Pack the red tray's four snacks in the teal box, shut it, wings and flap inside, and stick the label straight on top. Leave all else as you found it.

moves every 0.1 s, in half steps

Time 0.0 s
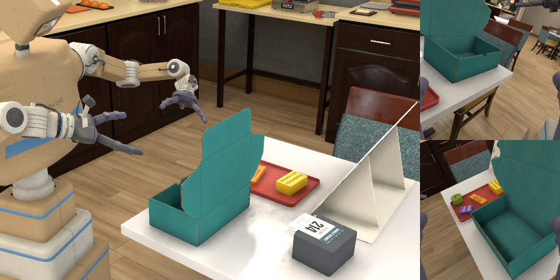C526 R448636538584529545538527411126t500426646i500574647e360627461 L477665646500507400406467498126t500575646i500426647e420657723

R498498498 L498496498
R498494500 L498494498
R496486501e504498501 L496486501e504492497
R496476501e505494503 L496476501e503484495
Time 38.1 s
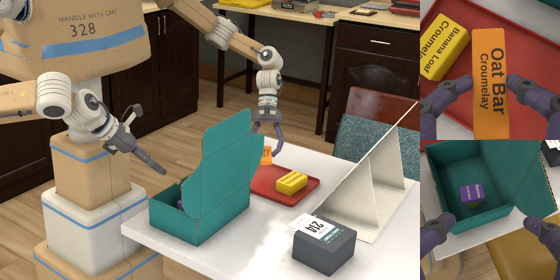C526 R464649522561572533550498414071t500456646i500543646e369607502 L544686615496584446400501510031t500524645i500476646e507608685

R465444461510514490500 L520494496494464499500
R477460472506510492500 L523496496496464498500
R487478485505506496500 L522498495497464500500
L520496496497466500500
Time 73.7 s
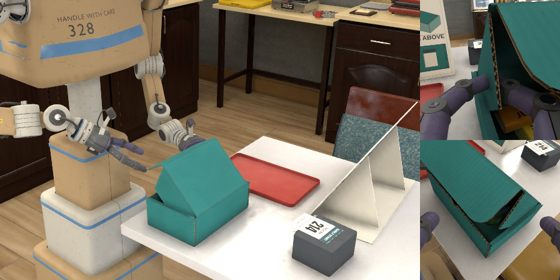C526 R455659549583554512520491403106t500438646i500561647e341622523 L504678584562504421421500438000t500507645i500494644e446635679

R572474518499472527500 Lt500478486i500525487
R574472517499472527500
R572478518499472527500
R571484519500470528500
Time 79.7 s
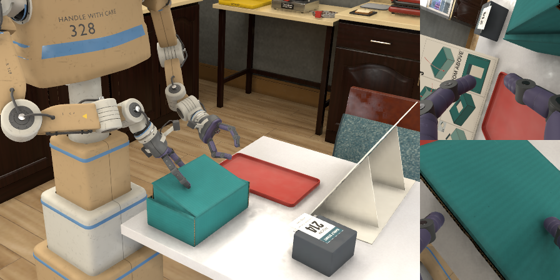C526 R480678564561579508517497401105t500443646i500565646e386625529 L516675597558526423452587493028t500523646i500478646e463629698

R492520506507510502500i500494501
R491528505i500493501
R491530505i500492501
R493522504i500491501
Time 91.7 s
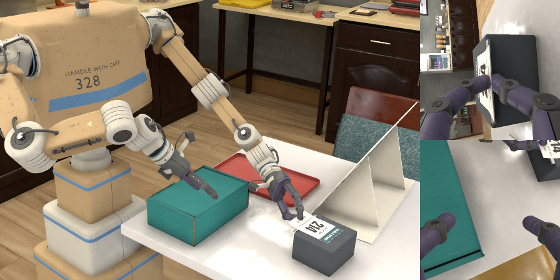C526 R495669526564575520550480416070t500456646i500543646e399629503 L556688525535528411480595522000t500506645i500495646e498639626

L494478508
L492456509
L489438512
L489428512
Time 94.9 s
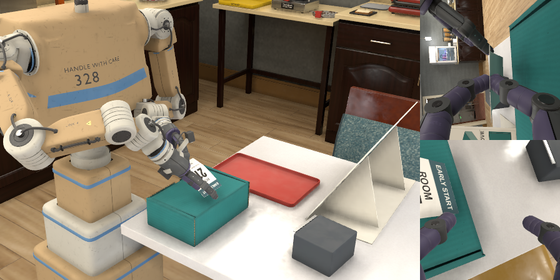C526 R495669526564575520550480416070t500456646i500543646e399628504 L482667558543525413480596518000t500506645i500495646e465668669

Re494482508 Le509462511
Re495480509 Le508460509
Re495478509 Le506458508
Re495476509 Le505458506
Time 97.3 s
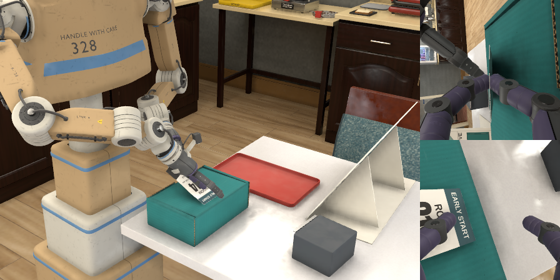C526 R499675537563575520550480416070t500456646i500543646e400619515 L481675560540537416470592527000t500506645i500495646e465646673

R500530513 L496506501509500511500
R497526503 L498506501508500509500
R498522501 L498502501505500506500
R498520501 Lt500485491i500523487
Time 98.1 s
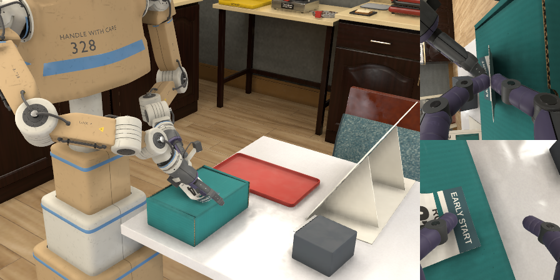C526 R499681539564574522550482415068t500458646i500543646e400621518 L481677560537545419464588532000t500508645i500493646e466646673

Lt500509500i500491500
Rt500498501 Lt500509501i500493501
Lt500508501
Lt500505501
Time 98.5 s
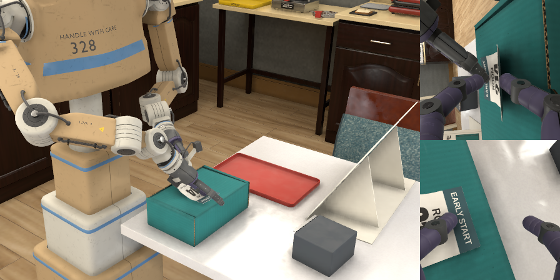C526 R499681539564574522550482415068t500457646i500543646e400621518 L481677560537545418464588532016t500518646i500486647e466646673

Rt500497501 Li500499500
hold
Lt500500501
Lt500499501
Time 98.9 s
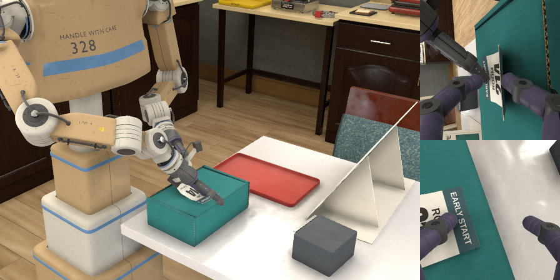C526 R500681538564574522550482415069t500457646i500543646e400621518 L481677560537545419464588532018t500520646i500485647e466646673

Lt500498500
Rt500497501
Lt500498500
Lt500498500
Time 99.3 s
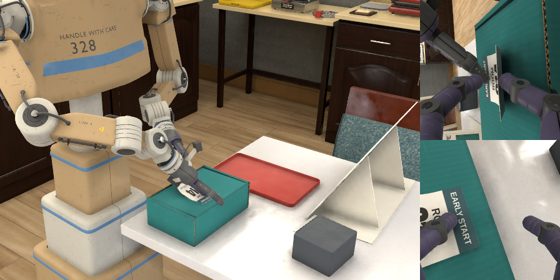C526 R500681538564574522550482415069t500457646i500543646e400621518 L481677560537545419464588532015t500517646i500485647e466646673

hold
L497498503
R498516501t500496501 L494498505
Re499498506 L489498509
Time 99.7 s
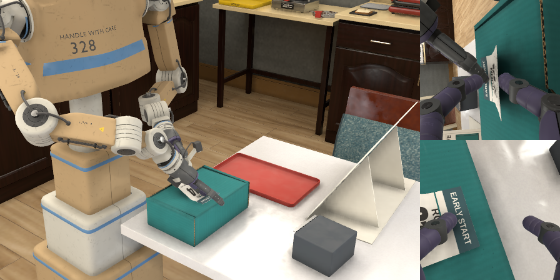C526 R500681538564574522550482415069t500457646i500543646e401621518 L480677561537545419464588532015t500516646i500485647e466646673

L488498510t500500499
L485496513
L480496514t500497498
L479496515
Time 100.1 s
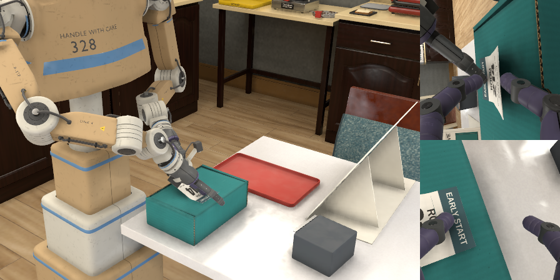C526 R500681539563574522550483415072t500454646i500543646e401620518 L478677562537544418464588532015t500517646i500485647e465645674

R496516501t500500501 L480496514
L489498512t500499500
Rt500499501 L489498509
Rt500499501 L489498509
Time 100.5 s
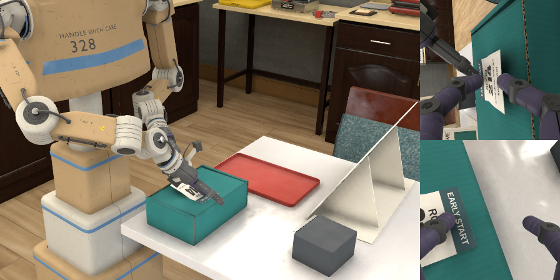C526 R499681539563574522550482415071t500455646i500543646e401620518 L475677565537545418464588532014t500515646i500485647e463646676

Rt500500501 L488498510
L489498512
L489498512
Rt500500501 L486498511
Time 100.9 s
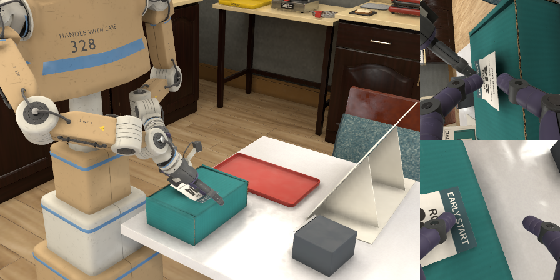C526 R499681539563574522550483415071t500455646i500543646e401620518 L473677567537545418464588532014t500515646i500485647e461646678

L485496513
Rt500501501 L483494514
L482492515
L482492515
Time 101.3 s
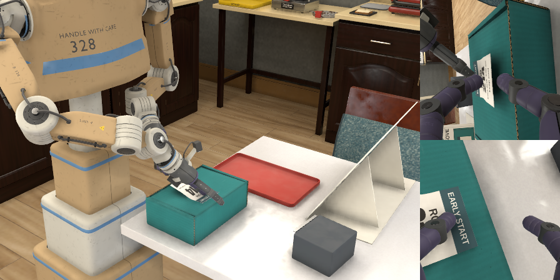C526 R499681539563574522550483415070t500456646i500543646e401620518 L469676569537545418464588532014t500515646i500485647e458646680

L483492514
Rt500501500 L489494509
L494498505
hold
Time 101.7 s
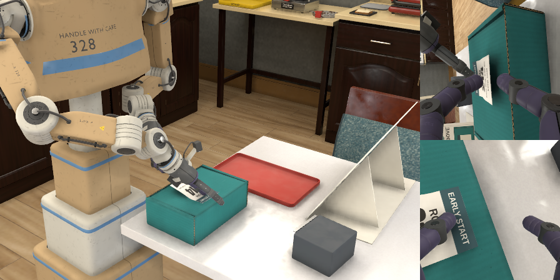C526 R499681539563574522550482415070t500456646i500543646e401620518 L467676571537545418464588532014t500515646i500485647e456645681

hold
Rt500501501
hold
hold
Rt500502501
L501500502
hold
hold
L500498500
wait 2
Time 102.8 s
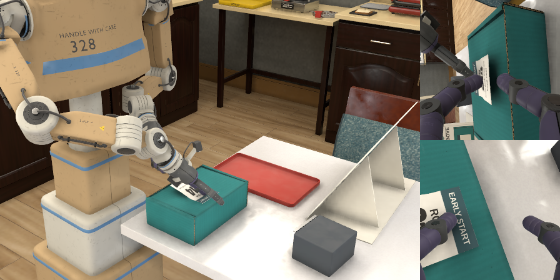C526 R499681539563574522550482415069t500457646i500543646e401620518 L467676571537545418464588532014t500515646i500485647e456645681

R499512498492500499500 L506492511
R500508500t500501501 L518484524t500502500i500499500
R504508499 L529478544499500508500t500514500i500487500e540488542
R509508495494500499500 L537476560498496520500t500523500i500477500e557476559
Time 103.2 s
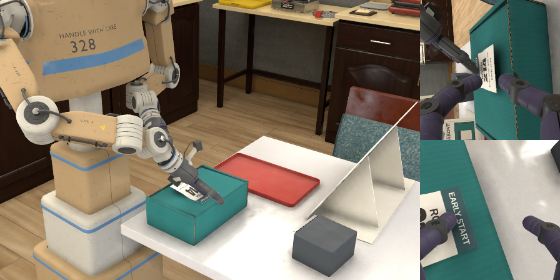C526 R500681539563574522551482416070t500456646i500543646e401620518 L470673576536545418462587532021t500519646i500482647e460644686

R512508493 L543478574499494527500
R512508493 L544480578499494530500
R506508492t500503500 L541480578498494533500
L543480576498492535500
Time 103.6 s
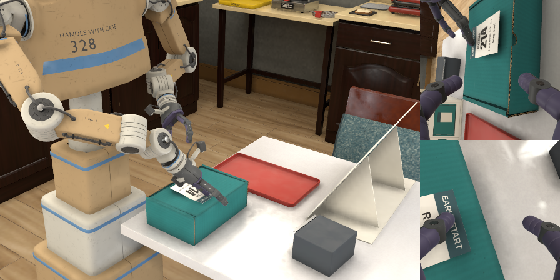C526 R502681538563575522552482416072t500454646i500543646e404618519 L479669592529552420443577529059t500538646i500463647e476634703

R494508499t500505500 L540480573498492533500
R484508508 L539480569497494531500
R473508515t500505500 L530484558499496527500
R466508518 L520488543499496521500
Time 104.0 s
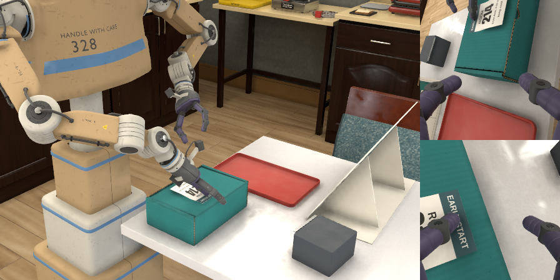C526 R501681539563575521551481416066t500460646i500543646e401620518 L487666606521556420427563525060t500539646i500462647e492613715

R466508518t500497500 L509492524499498511500
R465506521t500494501
R467506522t500492501 L498498501
R467506522t500490501
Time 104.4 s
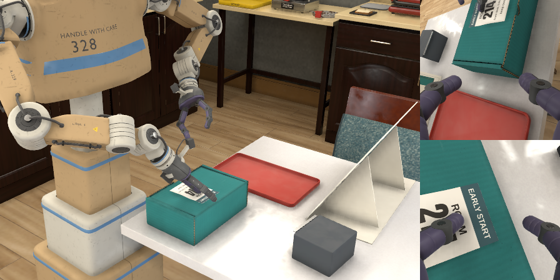C526 R495681543564574520550480416062t500464645i500543646e395624517 L489665610518557420422558524060t500539646i500462647e495607717

R467506522t500488501
R467508520t500487501
R468506521t500488500
R467506522t500489500
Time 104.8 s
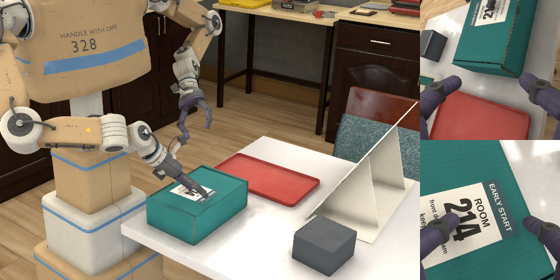C526 R489681548564574520550480416067t500459646i500543646e390626517 L489665610518557420422558524060t500539646i500462647e495608717

R468508521t500490500e481508495
R468508521t500491500
R473506515
hold
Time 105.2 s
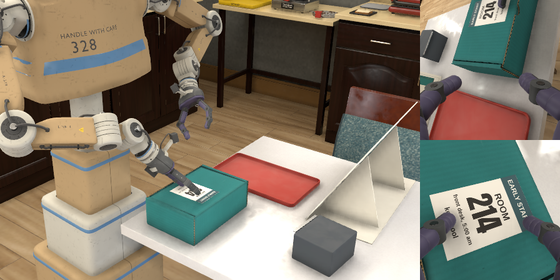C526 R484682552564574521550480416071t500455646i500543646e386628516 L489665610518557420422558524060t500539646i500462647e495608717

R490494503
R493476501
R485458489t500498500
R470452470t500506500
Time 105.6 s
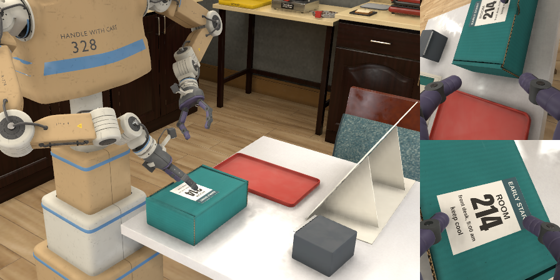C526 R482678552563575520551480416077t500449646i500543646e385627515 L489665610518557420422558524060t500539646i500462647e495608717

R452458451t500507500
R439470439t500506500
R433478431e432470455
R430482428e427464456
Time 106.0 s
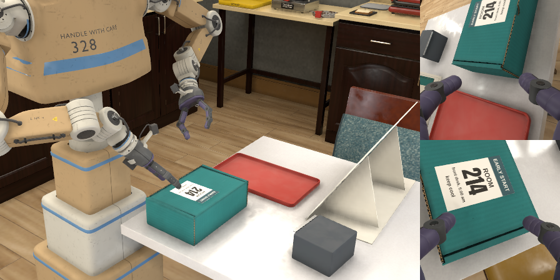C526 R470671539563575520550479416070t500456646i500543646e374622506 L489665610518557420422558524060t500539646i500462647e495608717

R433482431
R435482437
R447484448
R464490463
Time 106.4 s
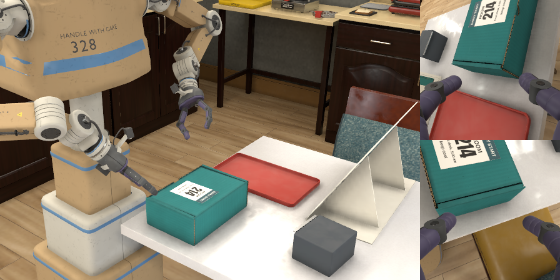C526 R457667526563575520551479416070t500456646i500543646e359615500 L489665610518557420422558524060t500539646i500462647e495608717

R478494477
hold
R497498500
hold
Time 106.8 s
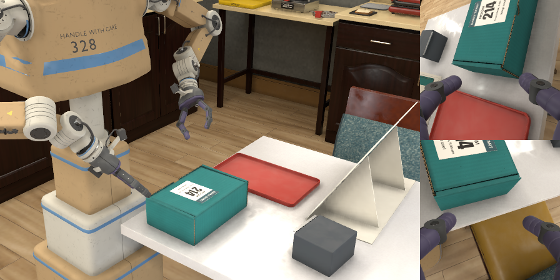C526 R455667523563575520551480416070t500456646i500543646e356613499 L489665610518557420422558524060t500539646i500462647e495608717

hold
hold
hold
hold
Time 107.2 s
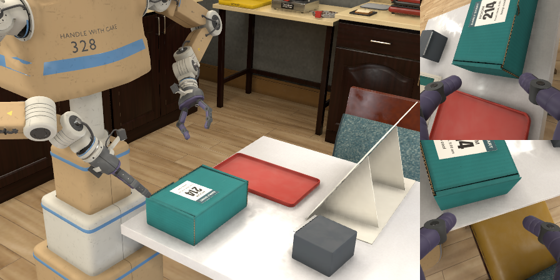C526 R454667523563575520551480416070t500456646i500543646e356613499 L489665610518557420422558524060t500539646i500462647e495608717

hold
hold
hold
hold
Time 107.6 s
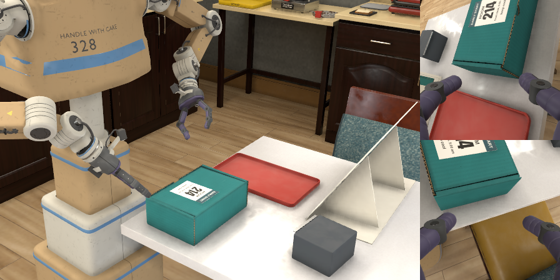C526 R454667523563575520551480416070t500456646i500543646e356613499 L489665610518557420422558524060t500539646i500462647e495608717

done
